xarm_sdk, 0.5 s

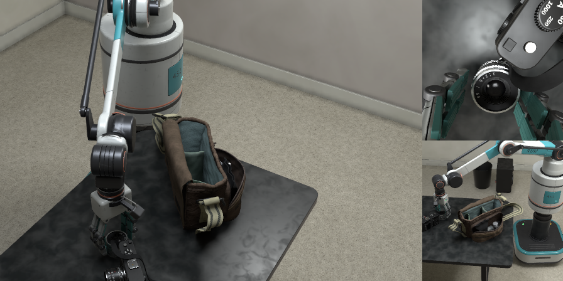R 325 -808 40, 0 0 -100, -48 -88 0, 70. Camera 889 -1733 1204, -26 74 -62, 93 37 5
arm.set_servo_cartesian([324.5, -807.8, 40.0, -180.0, 0.1, -28.4])
arm.set_gripper_position(498)

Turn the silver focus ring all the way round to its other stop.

arm.set_servo_cartesian([324.7, -807.8, 37.3, -179.9, 0.1, -28.4])
arm.set_gripper_position(285)
